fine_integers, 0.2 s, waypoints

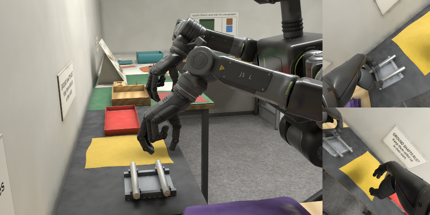R 489 63 962, -1 0 -100, 96 27 -1, 36, tips 15 20 124, 24 71 126, 7 72 125, -10 40 66, -21 38 60. L 522 334 905, 0 0 -100, -100 -5 0, 36, tips 15 -20 124, 24 -71 126, 6 -72 125, -10 -40 66, -21 -39 60. Base. Camera 571 1098 1212, -7 -96 -26, -100 8 -3
48929,6281,96248,-18975,-24981,83,3605,1524,2011,12444,2386,7053,12569,656,7178,12540,-972,4012,6622,-2123,3846,6005,52177,33423,90483,22779,-21603,-18,3606,1524,-2014,12444,2387,-7054,12568,583,-7185,12537,-951,-4041,6630,-2121,-3939,5960,0,0,0

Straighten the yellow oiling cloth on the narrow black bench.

50425,7418,91823,-18017,-25762,23,2814,1524,2711,12344,2286,6653,12469,656,6678,12440,-972,4012,6522,-2128,3854,5984,52188,33514,89528,22814,-21472,15,2810,1524,-2714,12344,2287,-6654,12468,583,-6685,12437,-951,-4041,6530,-2121,-3939,5860,16,-40,-4
